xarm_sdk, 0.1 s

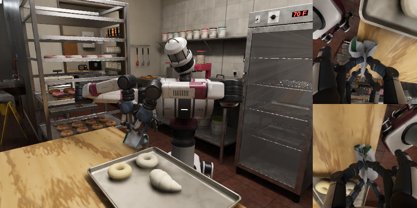R 392 -262 981, 3 6 -100, -83 55 0, 1, tips 0 -12 142, 23 78 145, 0 7 143, -23 78 145. L 436 -204 981, -21 -31 -93, 83 -55 -1, 3, tips 0 12 143, 23 -85 142, 0 -9 144, -23 -87 142. Camera 1336 -10 1350, -96 -13 -24, -13 99 0
right.set_servo_cartesian([392.0, -262.0, 980.5, 179.8, 3.8, -123.7])
right.set_gripper_position(6)
right.move_thumb(0.0, -11.8, 142.2)
right.move_index(23.0, 78.0, 145.0)
right.move_middle(0.0, 6.8, 143.2)
right.move_ring(-23.0, 78.1, 145.2)
left.set_servo_cartesian([435.7, -203.8, 980.6, -179.6, 21.9, 56.7])
left.set_gripper_position(19)
left.move_thumb(0.0, 12.0, 143.2)
left.move_index(23.0, -85.4, 142.1)
left.move_middle(0.0, -8.5, 143.6)
left.move_ring(-23.0, -86.7, 141.5)

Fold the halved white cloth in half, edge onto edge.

right.set_servo_cartesian([408.3, -273.7, 963.5, 180.0, 3.9, -123.7])
right.set_gripper_position(0)
right.move_thumb(0.0, 5.2, 133.6)
right.move_index(23.0, 77.7, 145.2)
right.move_middle(0.0, -18.9, 127.2)
right.move_ring(-23.0, 78.4, 145.0)
left.set_servo_cartesian([452.4, -214.7, 962.6, -179.6, 22.4, 56.7])
left.set_gripper_position(0)
left.move_thumb(0.0, -7.4, 133.0)
left.move_index(23.0, -85.1, 142.3)
left.move_middle(0.0, 17.9, 127.9)
left.move_ring(-23.0, -89.0, 139.7)
